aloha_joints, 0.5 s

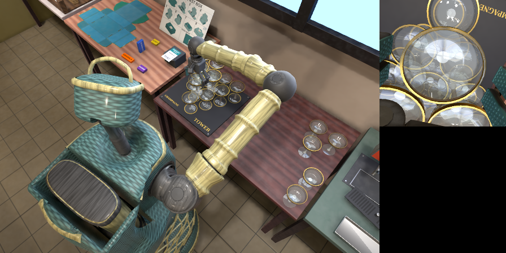R joints 113 15 72 100 111 75 -92, 672 128 240, -1 1 -100, 17 99 0, 112. Torso joints 568. Base. Camera -116 -419 1279, 42 33 -85, 57 -82 -3
[1.966, 0.264, 1.250, 1.740, 1.934, 1.309, -1.607, 1.00, 0.568, 0.000, 0.000, 0.000]

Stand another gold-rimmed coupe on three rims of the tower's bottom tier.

[2.023, 0.408, 1.255, 1.805, 1.960, 1.360, -1.641, 1.00, 0.568, 0.000, 0.000, 0.000]
